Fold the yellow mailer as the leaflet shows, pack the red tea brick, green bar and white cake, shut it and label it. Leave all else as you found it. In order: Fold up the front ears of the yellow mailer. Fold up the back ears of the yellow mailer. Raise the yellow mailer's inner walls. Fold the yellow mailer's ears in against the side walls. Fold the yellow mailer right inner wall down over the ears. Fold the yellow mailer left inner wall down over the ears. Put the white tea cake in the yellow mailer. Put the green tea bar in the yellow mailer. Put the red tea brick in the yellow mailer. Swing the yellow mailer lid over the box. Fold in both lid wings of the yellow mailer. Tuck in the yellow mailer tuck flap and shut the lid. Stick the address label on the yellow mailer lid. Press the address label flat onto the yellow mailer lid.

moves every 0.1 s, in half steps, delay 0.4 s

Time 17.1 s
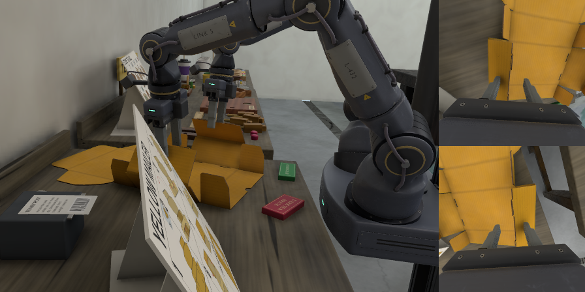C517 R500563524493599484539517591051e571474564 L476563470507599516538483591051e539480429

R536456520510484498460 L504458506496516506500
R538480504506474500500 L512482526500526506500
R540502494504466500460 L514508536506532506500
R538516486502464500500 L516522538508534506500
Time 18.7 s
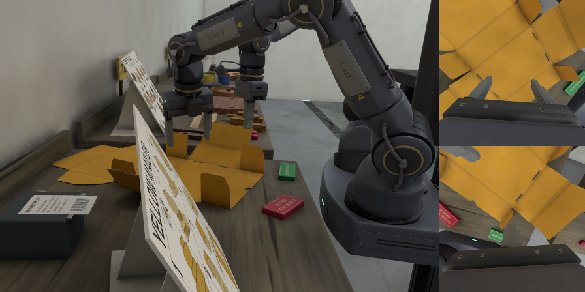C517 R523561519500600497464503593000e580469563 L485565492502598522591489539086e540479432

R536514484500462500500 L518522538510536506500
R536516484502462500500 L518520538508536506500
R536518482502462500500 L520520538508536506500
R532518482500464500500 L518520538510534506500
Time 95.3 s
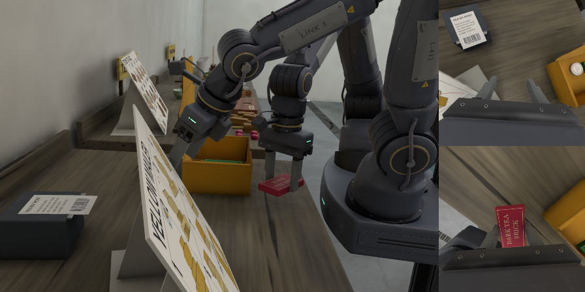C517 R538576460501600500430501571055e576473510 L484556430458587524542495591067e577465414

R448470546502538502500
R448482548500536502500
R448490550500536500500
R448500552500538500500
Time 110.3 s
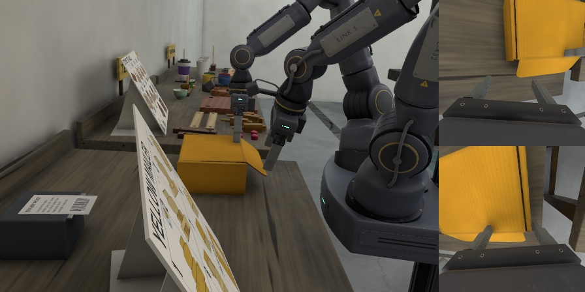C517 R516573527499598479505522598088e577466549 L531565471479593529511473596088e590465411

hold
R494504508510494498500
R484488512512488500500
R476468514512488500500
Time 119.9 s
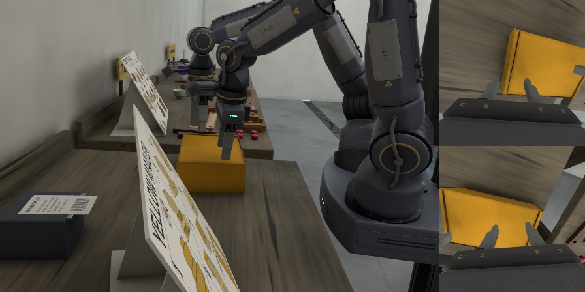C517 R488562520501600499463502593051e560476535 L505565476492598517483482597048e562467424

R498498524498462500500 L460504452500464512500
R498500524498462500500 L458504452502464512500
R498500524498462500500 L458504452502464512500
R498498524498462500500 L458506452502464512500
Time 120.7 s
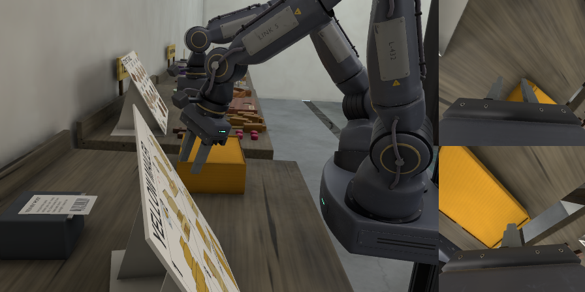C517 R487562531503600497419504558000e558477546 L486568455469594509439473575040e563467423

R498498526496462500500 L460502450502464510500
R498498524498462500500e494506512 L458502452502464512500
R498500524498462500500e494506510 L460504452500464512500
R498500522498464500500 L460504450500464512500
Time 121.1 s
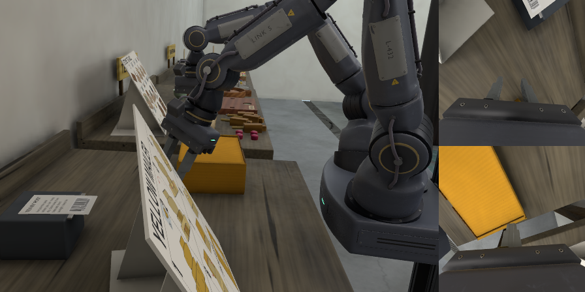C517 R486562536504600496405505532000e557479550 L476569445460592501424466556040e560467426

R500500516500478500500 L460504450502464512500
L462502450502464512500
R502498500 L462502450502464512500
L462502450500464512500
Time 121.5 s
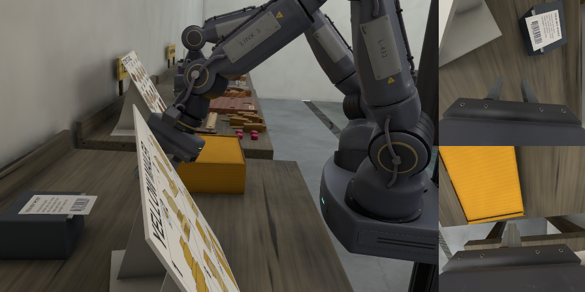C517 R485562541505600495400506504000e557480554 L467570434454588490415459534040e555468430

L464504452500466510500
L468502458502470510500
L480502472500480506500
L490500486500490504500
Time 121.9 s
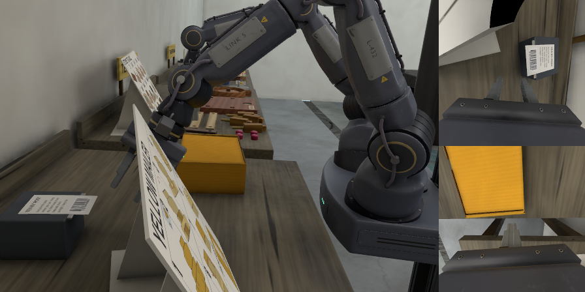C517 R485562542506600495400506498000e556480555 L458571423451584479413452510040e549471437

L498498496
hold
hold
hold
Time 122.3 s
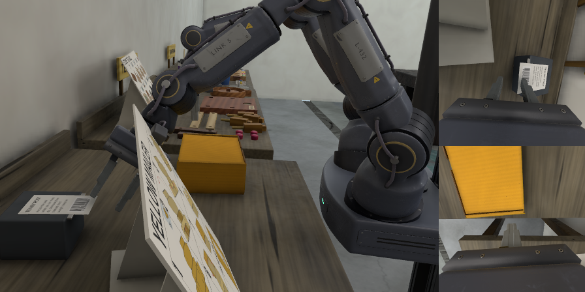C517 R485562542506600496400506498000e556480555 L452572416451582470415447494040e543475442

L484500502
L464504502
L456504502
L462500502
L478488502
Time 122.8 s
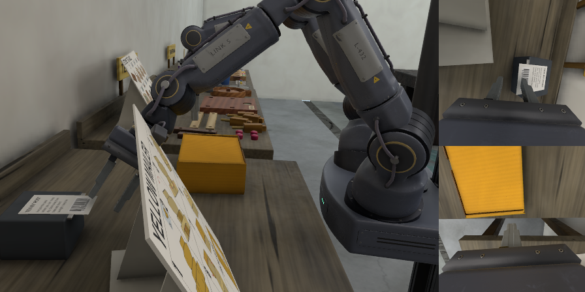C517 R485562542506600495400506498000e556480555 L452572416451582470416447493040e542475442

L490478502500500500500
L498470500
L500470500
L502482500
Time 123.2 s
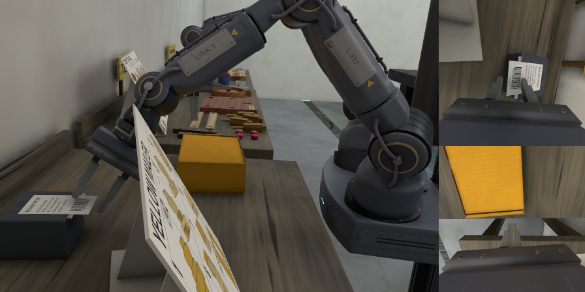C517 R485562542506600495400506498000e556480555 L444573416451582470416447493040e537480442

hold
L502498500
L502498500500500500461
hold
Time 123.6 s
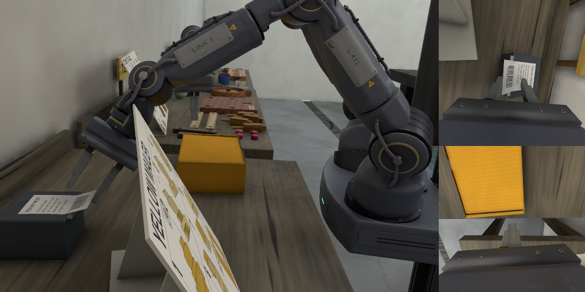C517 R485562542506600495400506498000e556480555 L442568416451582470416447493040e538479441

hold
hold
hold
hold
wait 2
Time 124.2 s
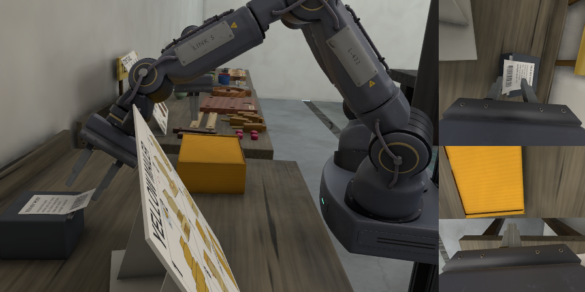C517 R485562542506600495400506498000e556480555 L442567416451582470415447493033e538479441

hold
hold
hold
hold
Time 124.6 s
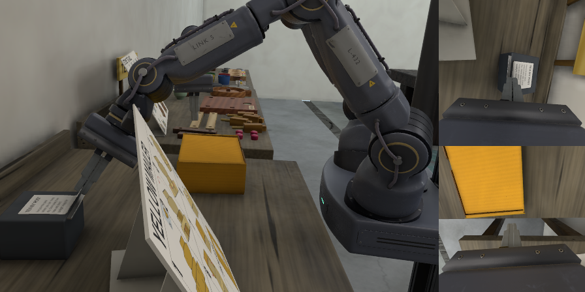C517 R485562542506600495400506498000e556480555 L442567416451582470416446493000e538479441

L502484500
L498468500
L496452500
L498452500
L498442502
L502432504
L516430518
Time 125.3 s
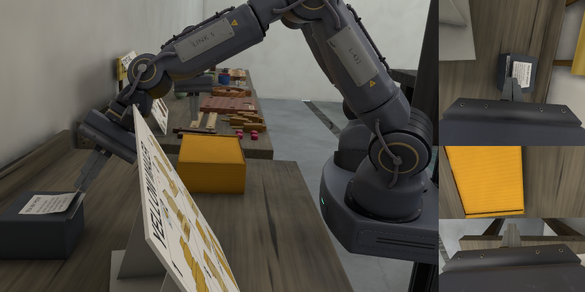C517 R485562542506600495400506498000e556480555 L441564416451582470416447493000e539478440

L532442538
L544464564498500502500
L552486586
L554498596500502504500
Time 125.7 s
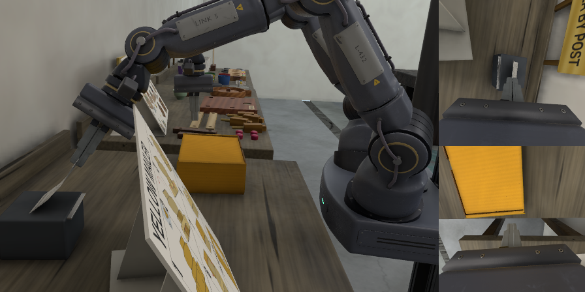C517 R485562542506600495400506498000e556480555 L441552416451582470415447493000e543475438

L554500596
L556500596500502502500e538486530
L554498596500500502500e534490532
L554500596500500502500e532492534
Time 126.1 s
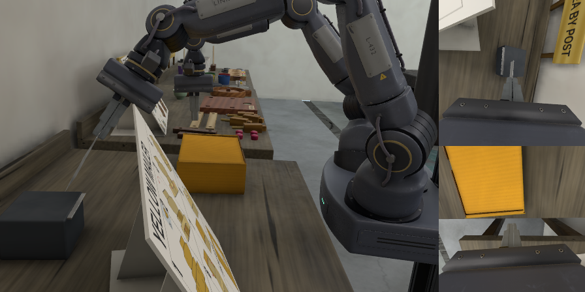C517 R485562542506600496400506498000e556480555 L449544429450581470416446493000e552469442

L554500596500500504500
L556500598
L554498596500502502500
L556500596500502502500
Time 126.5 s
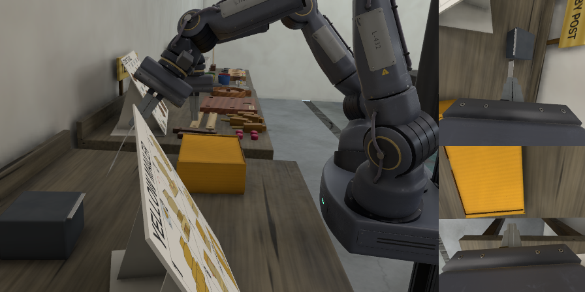C517 R485562542506600495400506498000e556481555 L460544449448580470417444494000e561466449

L556500596500502502500
L556500598500500502500
L554500598500500504500
L554500596500502504500
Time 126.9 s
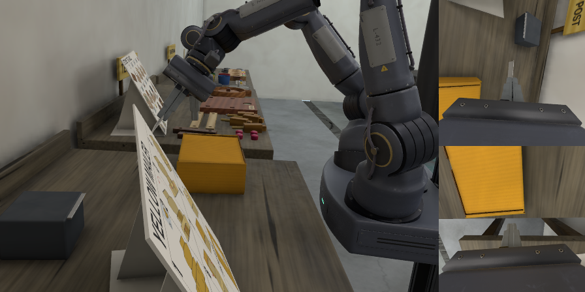C517 R485562542506600495400506498000e556481555 L472544470446579471419442495000e568464457

L556498596
L552498590500502502500
L544500578
L530500550500500502500
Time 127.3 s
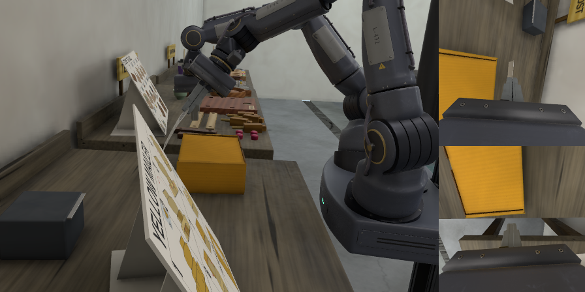C517 R485562542506600495400506498000e556481555 L483544490444577471420440495000e575465467

L518500528
hold
L502498500
hold
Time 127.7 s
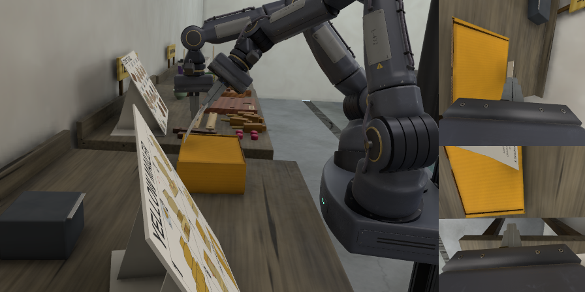C517 R485562542506600495400506498000e556481555 L494544509442576471421439497000e580468477

L502498498
hold
hold
hold
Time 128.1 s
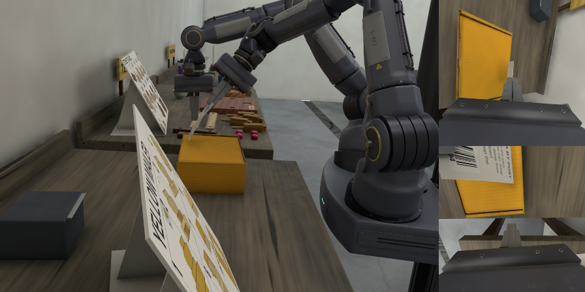C517 R485562542506600495400506498000e556481555 L496544513442576471421438497000e581469479

L502498496
hold
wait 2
R500500494 L502518500
R500500488500498500500 L506534500500502500500
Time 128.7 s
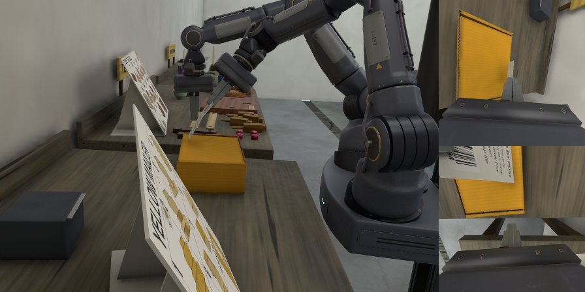C517 R485562542506600495400506498000e556481555 L496544513442576471421438497000e581469479

R500502482 L512540500e512510524
R500502480 L520534500e526512528
R502502474 L526534500e532514530
R502502464 L528532500e534514528
R506504450 L526532500e534516528
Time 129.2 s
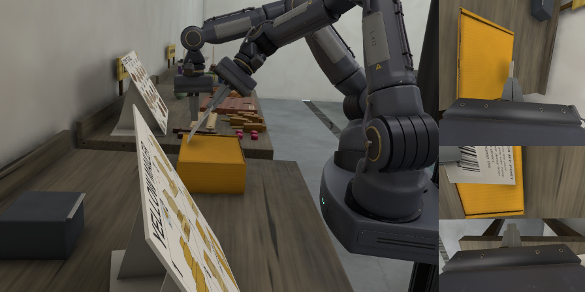C517 R485562541506600495400506498000e556481554 L496548513442576471421439497000e581470480

R508506438 L524534500e532518530
R510508430 L520532498e528520530
R510508424 L516530498e526522530
R512512426 L514530500e524524530
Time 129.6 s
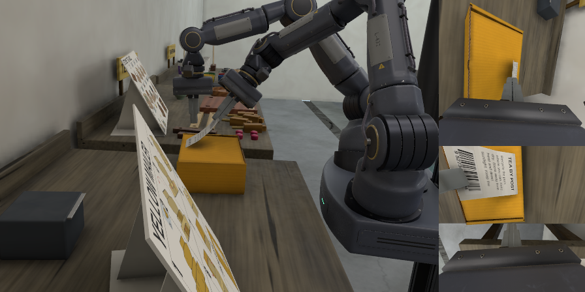C517 R485563536506600495400506497000e555481552 L501555513442576472421438497000e588472486

R510514436 L512528500e520522528
R508520456 L508516500e512514516
R506526472 Le504506506
R504526488
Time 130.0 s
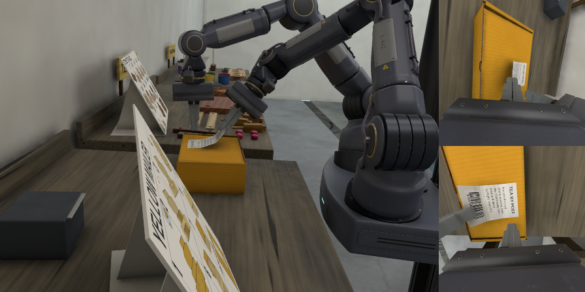C517 R486565522506600496400506497000e554481546 L505563513442576471421438497000e594477492

R504522496
R502512500
hold
hold
